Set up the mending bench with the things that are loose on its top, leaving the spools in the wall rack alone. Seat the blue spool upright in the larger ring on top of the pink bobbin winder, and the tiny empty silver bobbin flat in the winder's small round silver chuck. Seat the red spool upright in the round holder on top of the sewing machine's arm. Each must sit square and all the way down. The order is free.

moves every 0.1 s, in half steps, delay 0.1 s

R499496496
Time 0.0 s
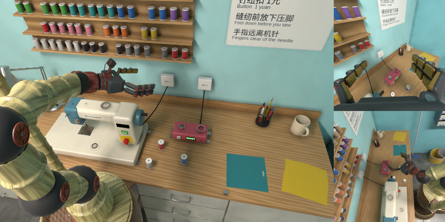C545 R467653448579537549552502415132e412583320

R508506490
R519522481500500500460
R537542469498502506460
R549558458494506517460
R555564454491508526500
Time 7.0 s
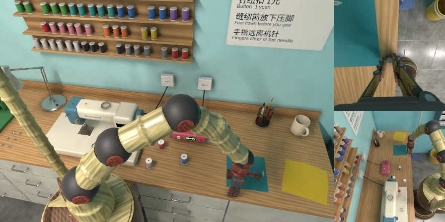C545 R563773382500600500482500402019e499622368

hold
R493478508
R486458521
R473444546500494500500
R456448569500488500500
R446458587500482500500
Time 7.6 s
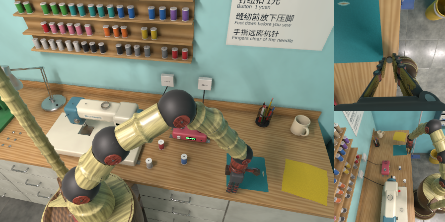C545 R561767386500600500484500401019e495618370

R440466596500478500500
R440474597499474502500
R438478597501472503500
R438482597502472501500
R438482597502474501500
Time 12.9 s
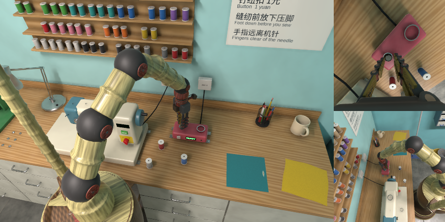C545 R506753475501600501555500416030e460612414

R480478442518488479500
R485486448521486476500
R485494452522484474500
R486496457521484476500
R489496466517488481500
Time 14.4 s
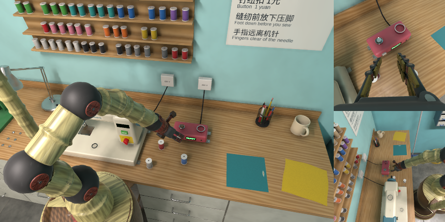C545 R497750451536584540574501432051e431612372

R493498478504504495500e475524468
R492500476504506495500
R493500478504506495500
R494500476503506497500e478522473
R494498476503506497500e488506485
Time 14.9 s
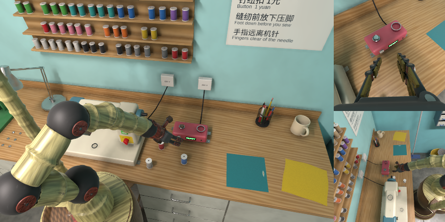C545 R496751446542581541571500429051e422619361

R492500474501508496500e493500491
R492502474502512494500e491496495
R491502471505514493500
R492498474507516492500
R490502469507518492500
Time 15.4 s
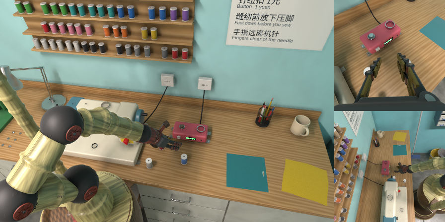C545 R494752440549578540564499423051e419620358

R491504461506524489500
R490506452508530488500
R492510446508532488500
R496512446508530488500
R502516454506524489500
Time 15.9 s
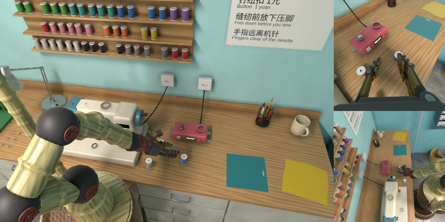C545 R492754429564570532545499411051e417620356

R506514466505518491500
R507512479502512494500
R507508486
R503504492501504498500
hold
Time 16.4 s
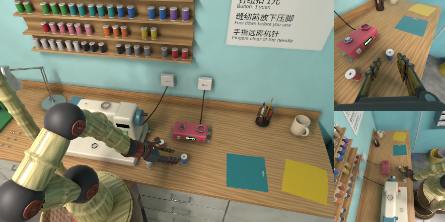C545 R493758423571566526534500406051e420621362

hold
hold
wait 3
R513508500
R526518505
R537528509499500502500
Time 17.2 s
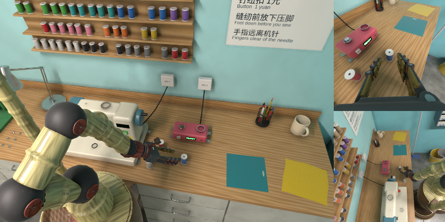C545 R494758423572565525533500406051e421621364

R540532512
R537530509
R530526506
R521516506
R514510503
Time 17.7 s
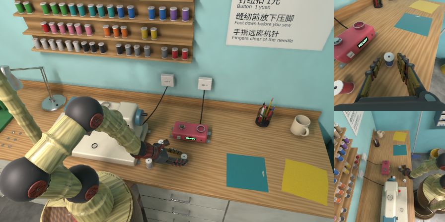C545 R503766427571566525533500406051e429626374

R506504500
R501500498
hold
R501496498500498500473
hold
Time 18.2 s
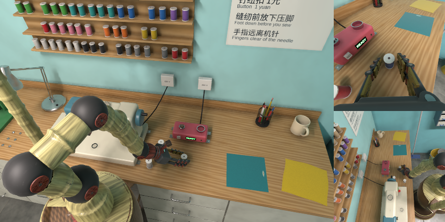C545 R505768427571566525533500406051e432628376

hold
R499496497
hold
hold
hold
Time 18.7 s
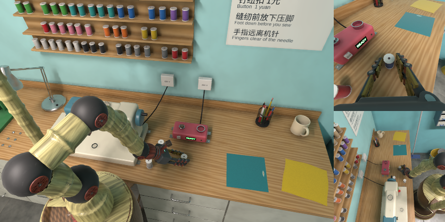C545 R505768427571566526534500406038e432628375

hold
hold
hold
hold
hold
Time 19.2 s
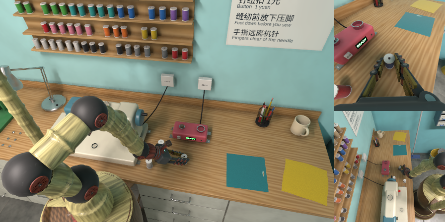C545 R505768427571566525534500406032e432628375

R501474503
R507452511
R519436530499488502500
R528438546499476504500
R535446557498466506500
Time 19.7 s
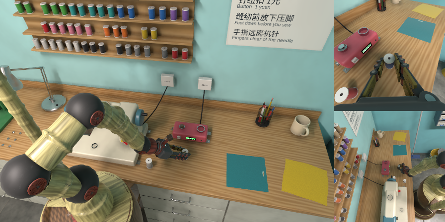C545 R508760432569566529539500408032e430623373

R534458559498462506500
R534468559498462506500
R534470559496466505500e510518491
R537468558e518512509
R538468560503500499500
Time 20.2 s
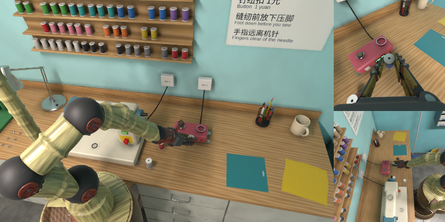C545 R517750447555570545564499423032e431622368

R537468562505514498500
R541472563504524495500e543480577
R543478564505530493500
R537486556505528493500
R531492545502522494500e525510566
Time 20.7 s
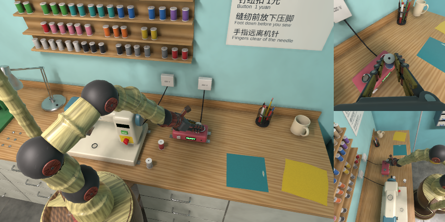C545 R527744464564568537551500414032e440619382

R523496531501516496500e518516545
R513498517
R506498506503504499500
hold
hold
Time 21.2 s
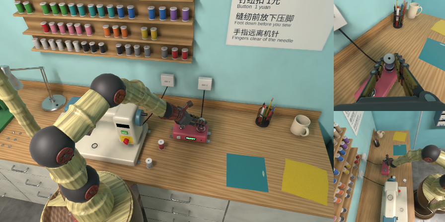C545 R532745470568566531542500409032e444620392

hold
hold
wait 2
R498508499
R496518499
R496524499498500499500
